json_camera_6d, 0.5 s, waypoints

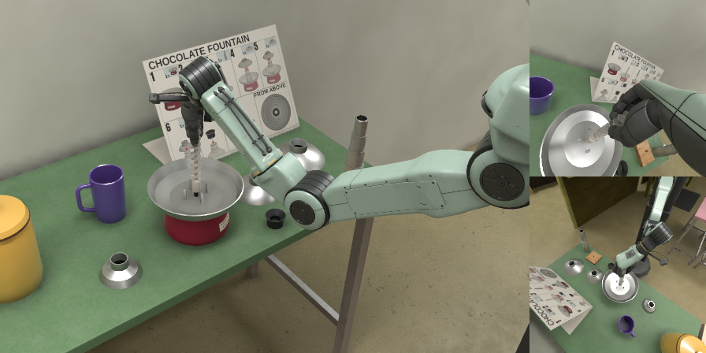R -170 -101 1512, -5 78 63, -6 -63 77, 13, tips 20 39 148, 31 69 149, 8 73 150, -14 52 67. Camera 1128, 5 -80 -60
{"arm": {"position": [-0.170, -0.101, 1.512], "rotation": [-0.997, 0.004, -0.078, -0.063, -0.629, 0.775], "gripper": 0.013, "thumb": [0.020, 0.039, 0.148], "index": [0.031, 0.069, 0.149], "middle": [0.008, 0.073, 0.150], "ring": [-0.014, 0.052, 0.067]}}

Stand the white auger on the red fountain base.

{"arm": {"position": [-0.171, -0.091, 1.520], "rotation": [-0.997, 0.004, -0.078, -0.063, -0.630, 0.774], "gripper": 0.000, "thumb": [0.022, 0.064, 0.139], "index": [0.028, 0.057, 0.144], "middle": [0.007, 0.057, 0.142], "ring": [-0.014, 0.052, 0.067]}}
